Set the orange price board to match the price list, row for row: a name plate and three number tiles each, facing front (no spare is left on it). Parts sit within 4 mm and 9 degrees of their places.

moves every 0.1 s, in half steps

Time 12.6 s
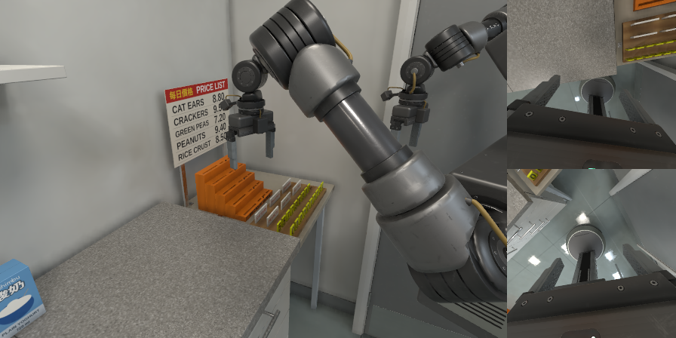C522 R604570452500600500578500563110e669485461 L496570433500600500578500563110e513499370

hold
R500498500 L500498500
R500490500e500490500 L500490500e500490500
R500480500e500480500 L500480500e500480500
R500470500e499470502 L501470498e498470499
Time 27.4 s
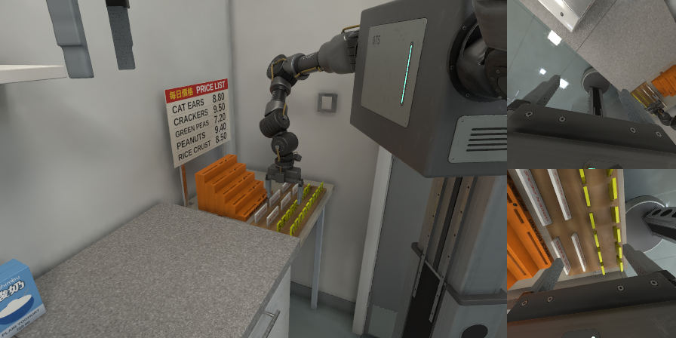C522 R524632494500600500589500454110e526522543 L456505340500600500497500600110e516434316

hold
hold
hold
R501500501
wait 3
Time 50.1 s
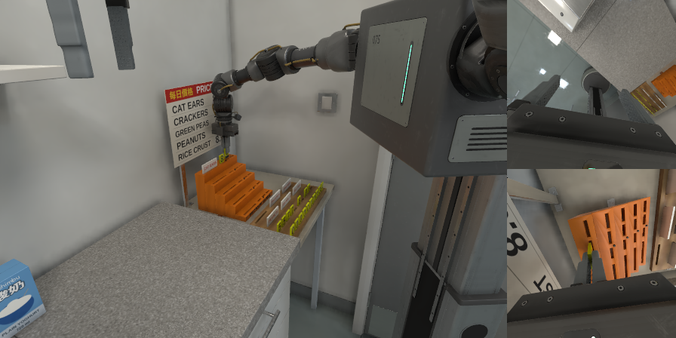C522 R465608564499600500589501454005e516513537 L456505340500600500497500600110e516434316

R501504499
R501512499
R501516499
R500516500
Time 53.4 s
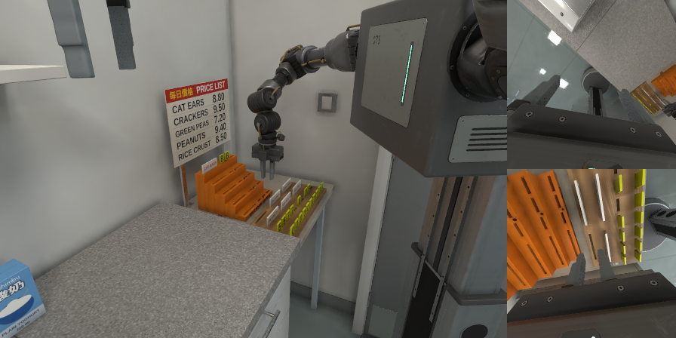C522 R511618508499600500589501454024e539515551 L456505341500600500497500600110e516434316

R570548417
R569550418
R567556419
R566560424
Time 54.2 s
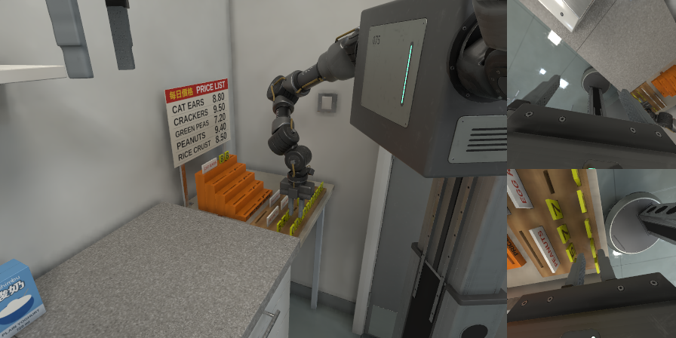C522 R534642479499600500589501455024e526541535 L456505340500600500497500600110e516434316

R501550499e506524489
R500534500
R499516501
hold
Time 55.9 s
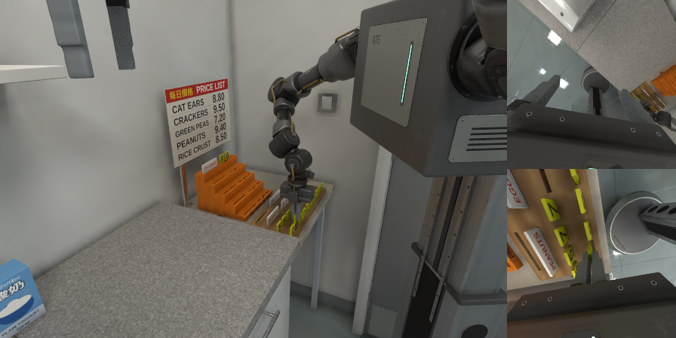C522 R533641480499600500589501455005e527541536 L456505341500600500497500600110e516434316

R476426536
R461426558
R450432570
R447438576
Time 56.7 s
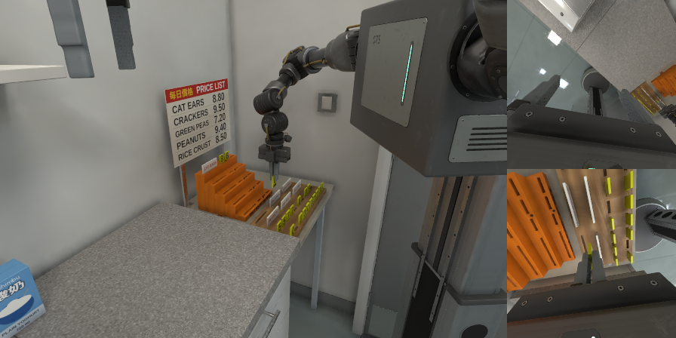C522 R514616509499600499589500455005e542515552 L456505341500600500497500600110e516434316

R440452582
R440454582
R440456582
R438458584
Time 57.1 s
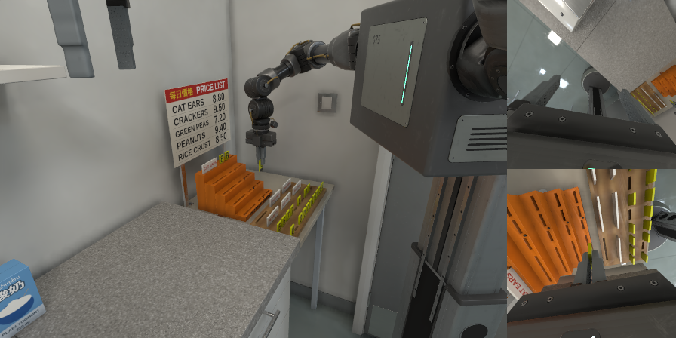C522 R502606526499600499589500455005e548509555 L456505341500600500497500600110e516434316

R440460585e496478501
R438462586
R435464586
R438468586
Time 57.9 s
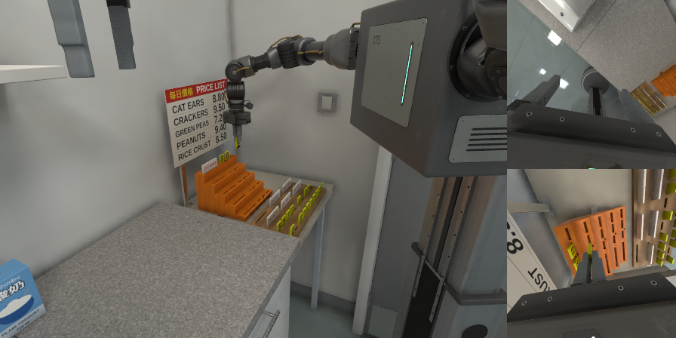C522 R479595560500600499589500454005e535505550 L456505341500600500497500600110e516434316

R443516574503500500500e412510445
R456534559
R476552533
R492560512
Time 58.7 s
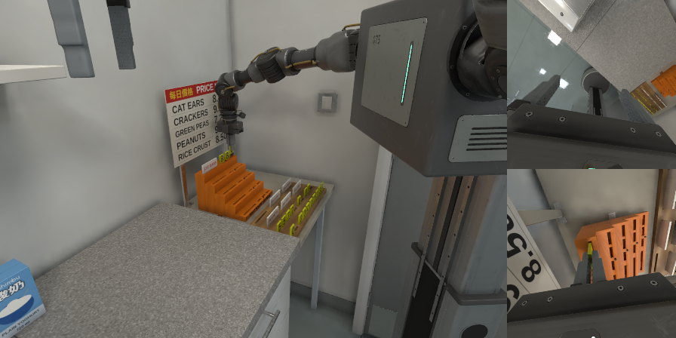C522 R470608573500600500589500454005e516515537 L456505341500600500497500600110e516434316

hold
hold
R500504500
R500510500
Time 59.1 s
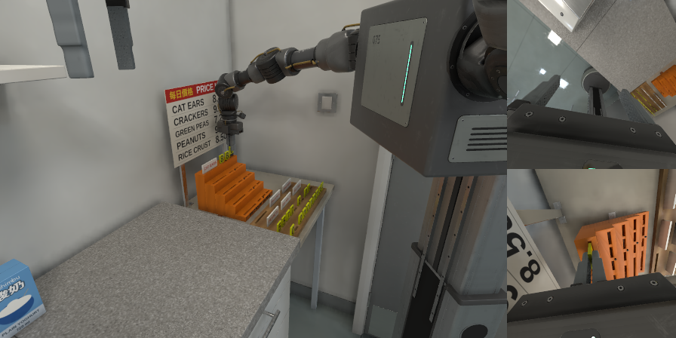C522 R470609573500600500589500454005e516515537 L456505341500600500497500600110e516434316

R501514499
R501516499
R501516499
R500516500e496506496
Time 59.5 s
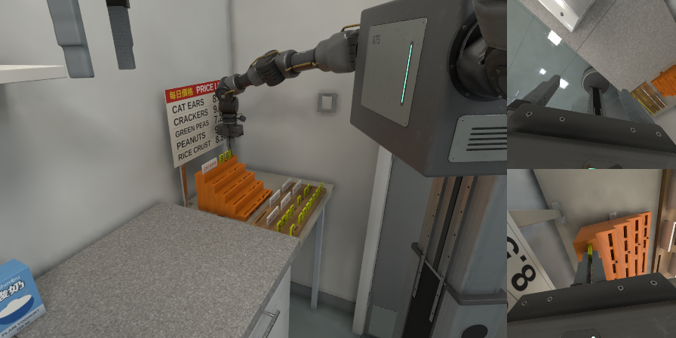C522 R470612573499600500589501454005e515518536 L456505341500600500497500600110e516434316

Re497502497
hold
hold
hold
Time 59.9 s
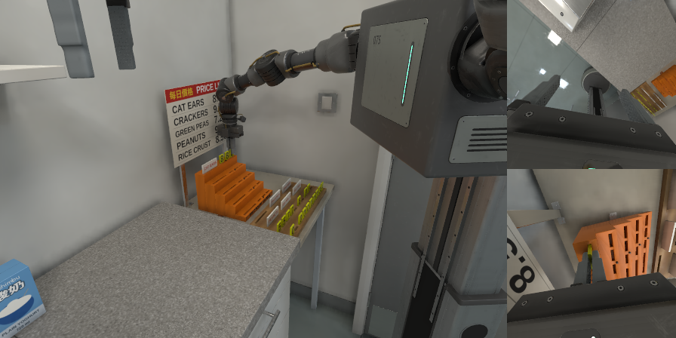C522 R470612573499600500589501454005e515518536 L456505340500600500497500600110e516434316

R501504499500500500519
hold
hold
hold
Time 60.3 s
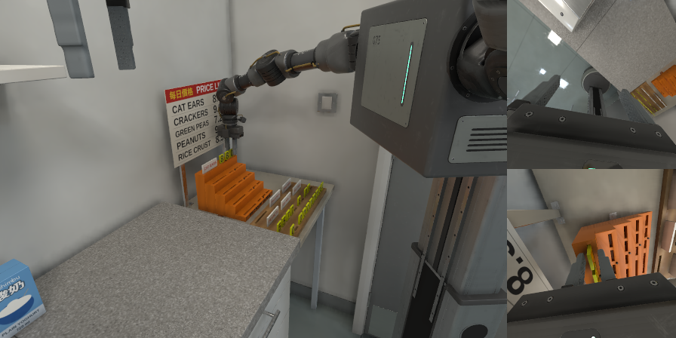C522 R470613573499600500589500454024e515518536 L456505341500600500497500600110e516434316

hold
R500498500
R500490500
R500474500
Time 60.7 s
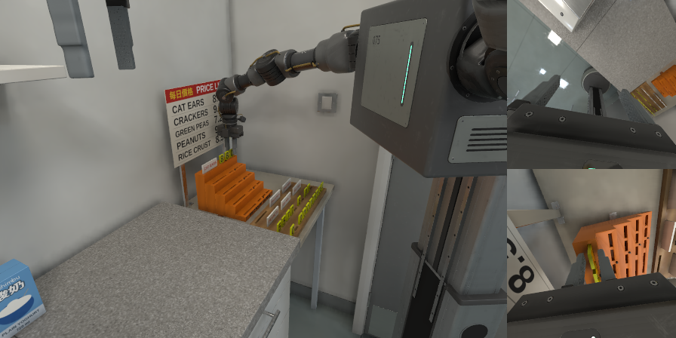C522 R470612573500600500589500454024e515517536 L456505341500600500497500600110e516434316

R500458500
R503448497
R520458495
R547478492
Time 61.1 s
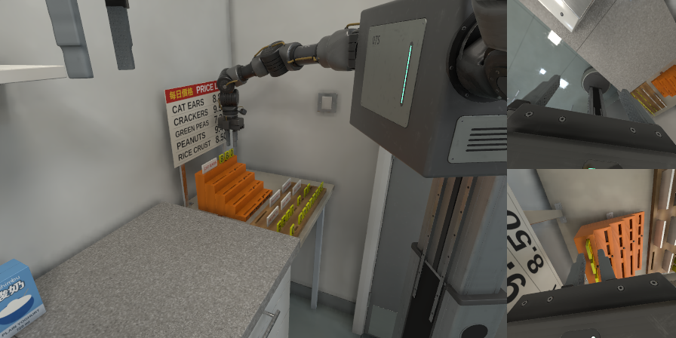C522 R473603572499600500589501454024e520510541 L456505340500600500497500600110e516434316

R576502488
R594522484
R604536483
R606544482
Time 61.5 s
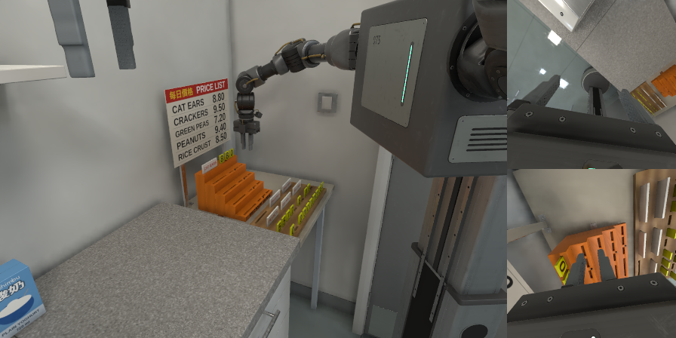C522 R492608569499600501589501454024e540508552 L456505341500600500497500600110e516434316

R603548479
R597552479
R597556482
R596560483
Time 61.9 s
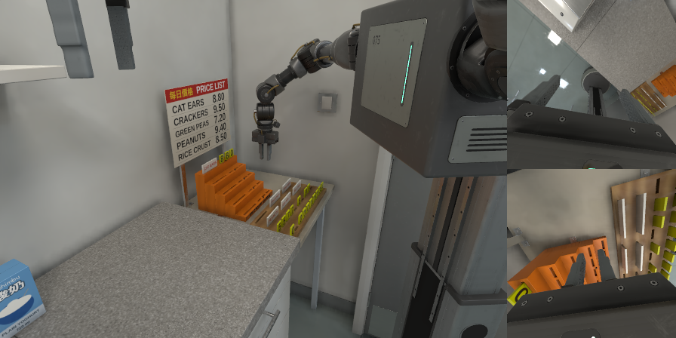C522 R512619564499600501589501454024e556509557 L456505340500600500497500600110e516434316

R594564484
R590568483
R581574485
R564576487
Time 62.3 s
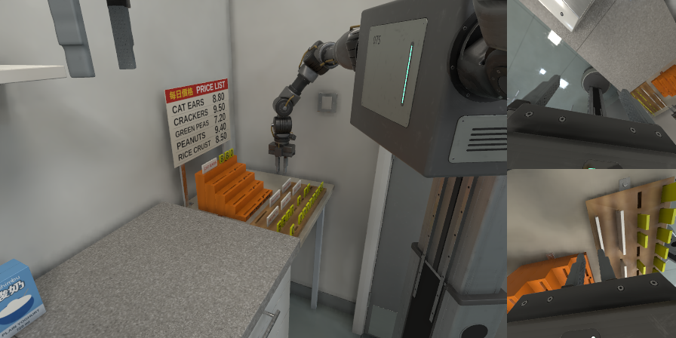C522 R527632561500600500589501454024e563511558 L456505341500600500497500600110e516434316

R546578491
R520574495
R504560499
R500540500
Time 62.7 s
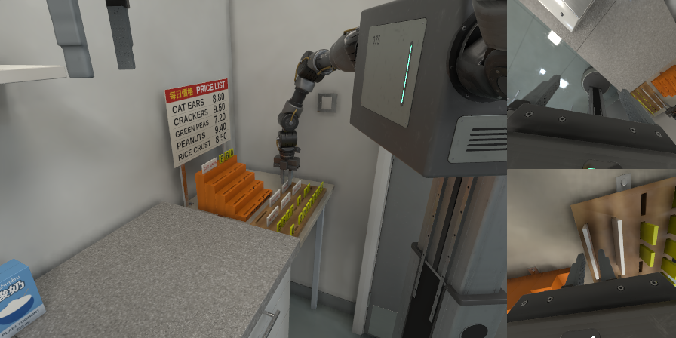C522 R533648560500600500589500454024e556519556 L456505341500600500497500600110e516434316

R501522499
hold
hold
hold
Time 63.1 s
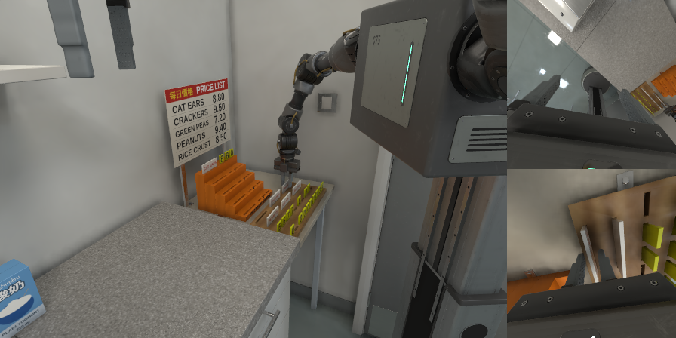C522 R533650560499600500589501454024e554521555 L456505341500600500497500600110e516434316

hold
hold
hold
R499500501
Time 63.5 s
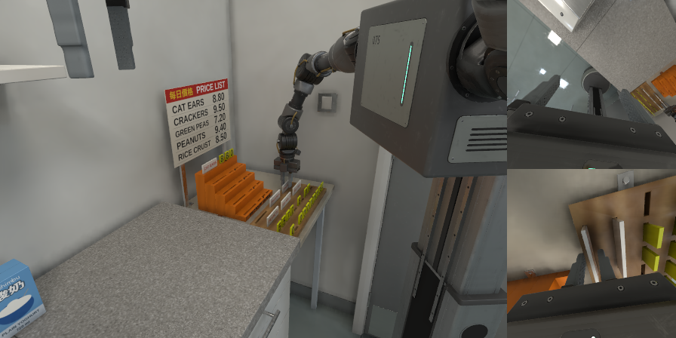C522 R533650560499600500589500454024e554521555 L456505341500600500497500600110e516434316

hold
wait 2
R500498500500500500476
hold
hold
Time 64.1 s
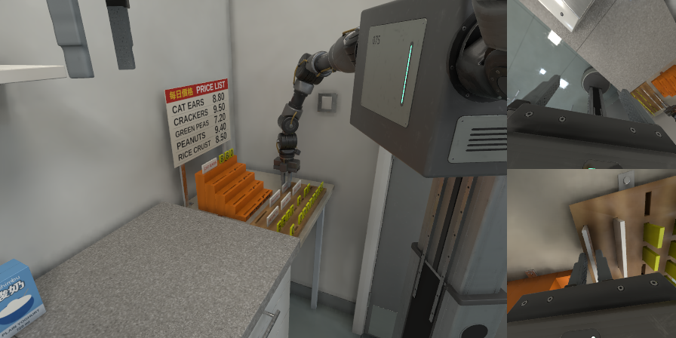C522 R533649560499600500589500454017e554521555 L456505341500600500497500600110e516434316

hold
hold
hold
R500492500
R500476500
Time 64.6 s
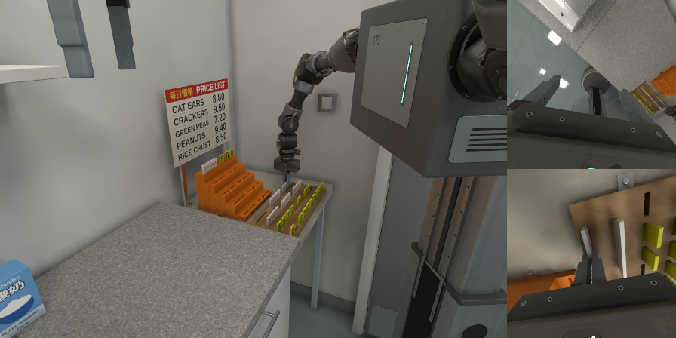C522 R533649560500600500589500454005e555520555 L456505341500600500497500600110e516434316

R496456498
R487436495
R472424487
R447424475
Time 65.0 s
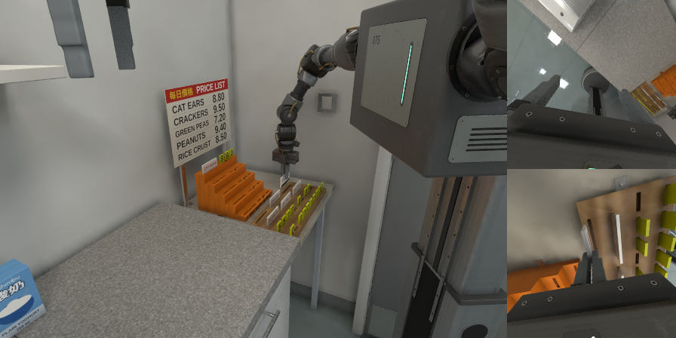C522 R530637559499600500589501454005e561513558 L456505341500600500497500600110e516434316

R427432464
R415440461
R410448461
R408452459
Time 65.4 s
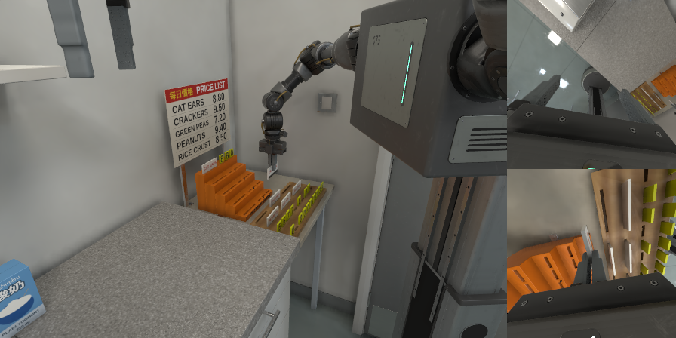C522 R516626553499600500589501454005e557511557 L456505341500600500497500600110e516434316

R407456458
R407458455
R406462456
R403464456
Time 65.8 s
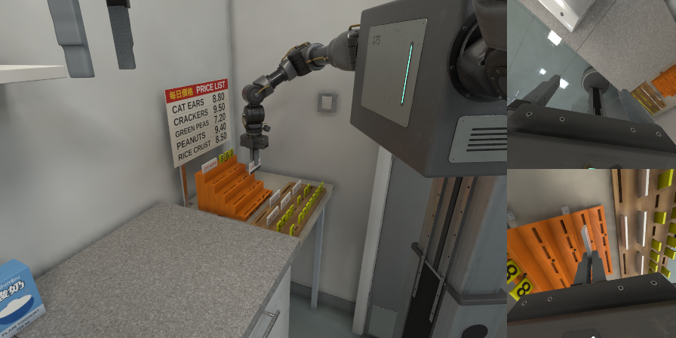C522 R497617545499600500589501454005e544512553 L456505341500600500497500600110e516434316

R403468456
R401470455
R406476456e416496452
R410480458e413492447
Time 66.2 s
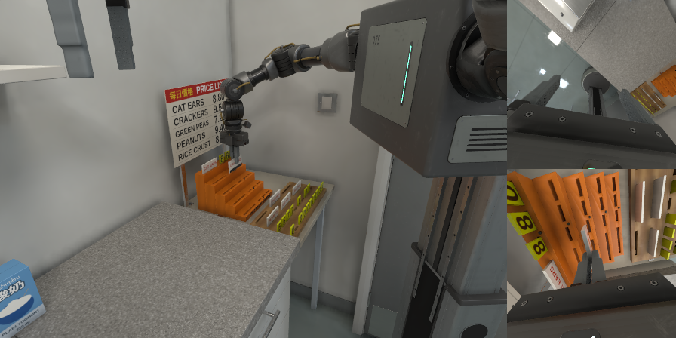C522 R474610536500600500589500454005e527512546 L456505341500600500497500600110e516434316

R420488463
R438502470
R461520481
R482536492
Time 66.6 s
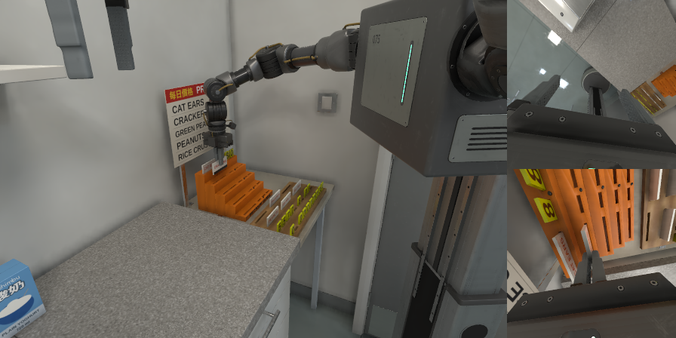C522 R461610529500600500589500454005e515512536 L456506340500600500497500600110e516434316

R497540500
R503534503
R501520501
hold
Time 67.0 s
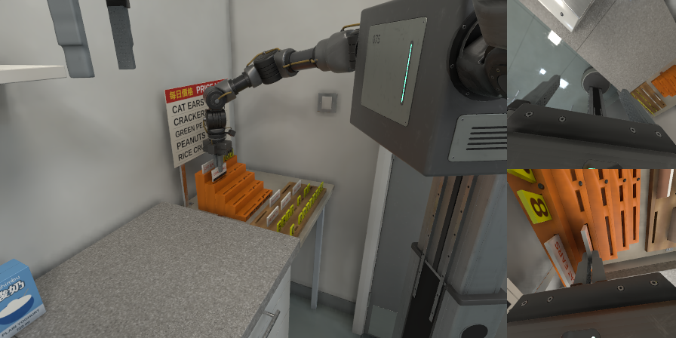C522 R460617530500600500589500454005e513516534 L456505341500600500497500600110e516434316

hold
hold
hold
hold
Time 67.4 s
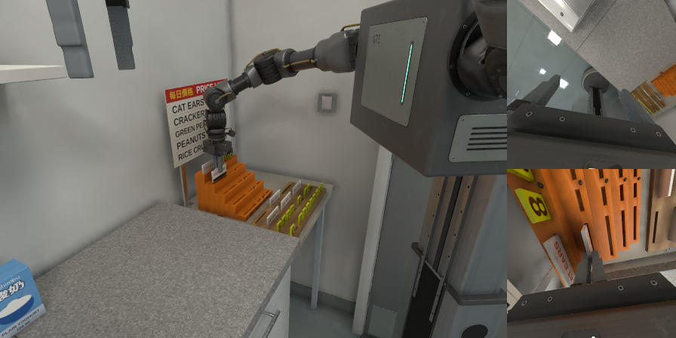C522 R460617530499600500589500454005e513516534 L456505340500600500497500600110e516434316

hold
R501498499
hold
hold
hold
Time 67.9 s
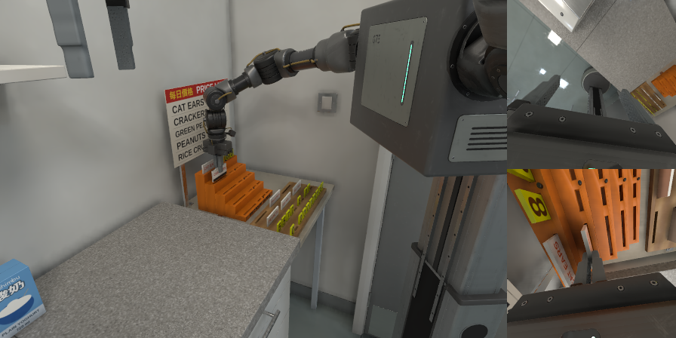C522 R460617529499600500589500454005e513516535 L456505341500600500497500600110e516434316

R500506500
R501512499
R501516499
R501516499
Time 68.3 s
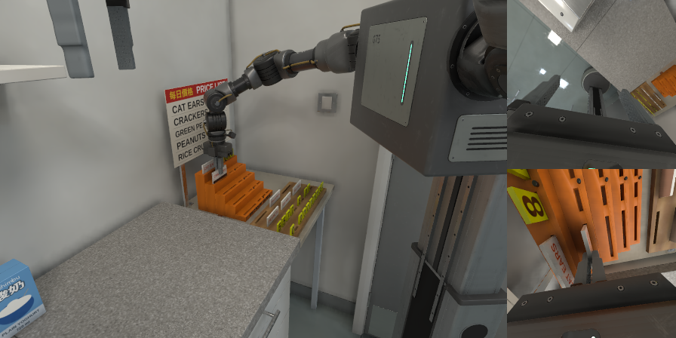C522 R461619529500600500589500454005e513517534 L456505341500600500497500600110e516434316

R500516500
R500514500
R500508500
hold
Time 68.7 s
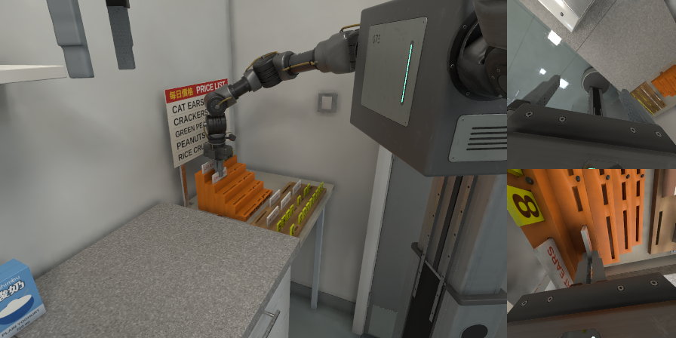C522 R460622529499600500589501454005e512519533 L456505341500600500497500600110e516434316

hold
R501500499500500500519
hold
hold
hold
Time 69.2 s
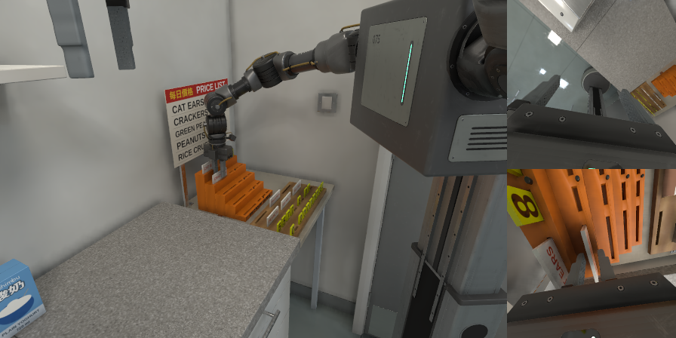C522 R461622529499600500589500454024e513519533 L456505341500600500497500600110e516434316

hold
hold
R500490500
R500476500
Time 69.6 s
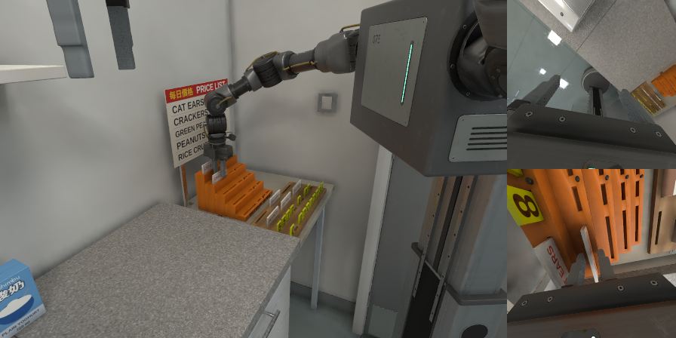C522 R461620529499600500589500454024e513519533 L456505341500600500497500600110e516434316

R501460501
R501450501
R520456504
R548470508
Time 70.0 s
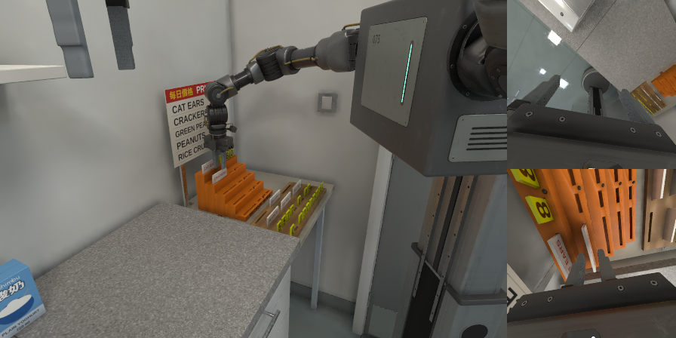C522 R463612530499600500589501454024e515514537 L456505340500600500497500600110e516434316

R580488513
R600502517
R612512519
R612516519
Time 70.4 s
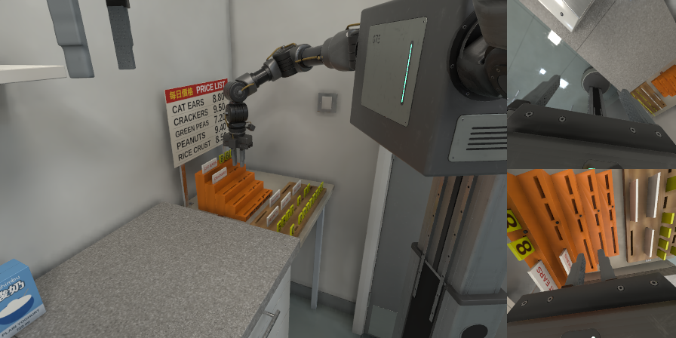C522 R483612533499600500589501454024e531512548 L456505341500600500497500600110e516434316

R612522519
R610524519
R608526517
R610530519
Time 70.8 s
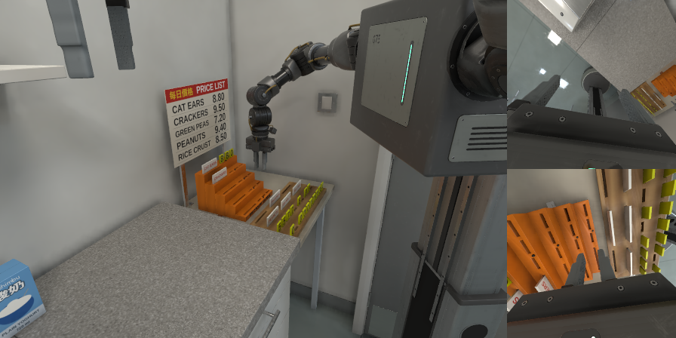C522 R503617536499600500589501454024e549511555 L456505340500600500497500600110e516434316

R611534518
R608534517
R607536519
R607540519
